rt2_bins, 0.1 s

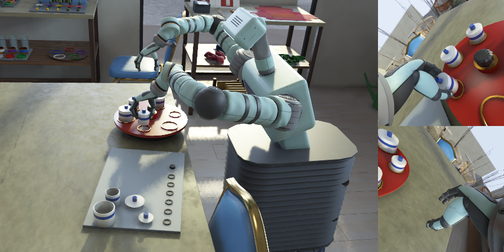R 558 -333 151, 0 0 -100, 100 9 0, 57, tips 13 4 105, 17 74 105, 3 74 105. L 593 19 101, 0 0 -100, -97 26 0, 35, tips 13 -15 104, 18 -63 105, 3 -62 105. Base. Camera 676 1303 765, -17 -86 -48, -99 16 7

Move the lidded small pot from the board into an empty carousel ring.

0 128 128 128 128 128 128 73 128 128 128 128 128 128 128 128 128 127 128 123 128 128 128 191 128 128 128 128 128 128 128 128 128 128 128 128
